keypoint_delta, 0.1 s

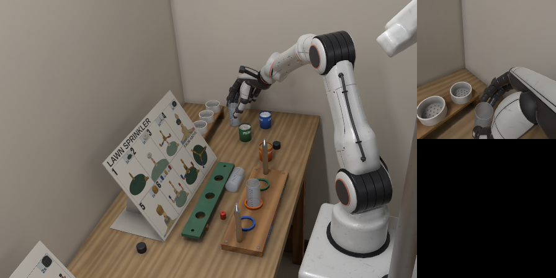R 9 974 1603, -47 88 -8, -15 0 99, 54, tips 22 29 177, 34 104 178, 9 105 178, -14 57 94, -30 55 85. Base. Camera 1046, -5 57 82, 100 9 0

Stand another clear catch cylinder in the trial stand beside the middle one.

R500500499500501497499501505t500500500m500500500r500500500l500500500
